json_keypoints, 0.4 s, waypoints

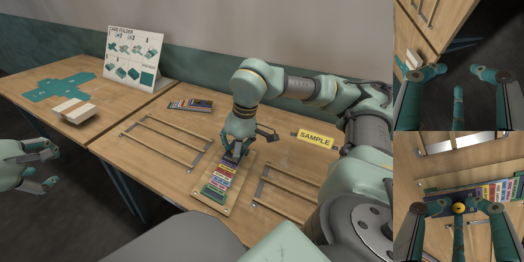R 334 -339 62, 0 0 -100, 24 97 0, 29, tips 0 -23 147, 20 11 147, -20 11 147. L 481 129 140, 50 -23 -84, -86 -23 -45, 50, tips 0 33 147, 29 -16 147, -28 -17 146. Base. Camera 95 -45 466, 63 -40 -67, -53 -85 0
{"right": {"points": [334.3, -338.6, 181.6, 328.6, -362.6, 61.6, 340.4, -314.7, 61.5], "thumb": [0.0, -22.7, 146.5], "index": [19.5, 11.3, 146.6], "middle": [-19.6, 11.3, 146.6]}, "left": {"points": [421.7, 157.4, 240.0, 451.2, 121.2, 124.1, 511.5, 137.4, 155.5], "thumb": [0.0, 33.1, 146.7], "index": [28.5, -16.1, 147.0], "middle": [-28.4, -16.6, 146.4]}, "base": [0.0, 0.0, 0.000]}

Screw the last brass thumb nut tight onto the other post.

{"right": {"points": [334.7, -339.4, 181.7, 352.5, -356.7, 61.7, 317.1, -321.5, 61.7], "thumb": [0.0, -23.3, 146.5], "index": [19.7, 11.5, 146.5], "middle": [-19.9, 11.0, 146.6]}, "left": {"points": [421.9, 157.9, 239.9, 451.8, 121.7, 124.2, 511.3, 137.8, 155.1], "thumb": [0.0, 33.9, 146.5], "index": [28.4, -16.1, 147.1], "middle": [-28.3, -17.2, 146.3]}, "base": [0.0, -0.1, 0.001]}
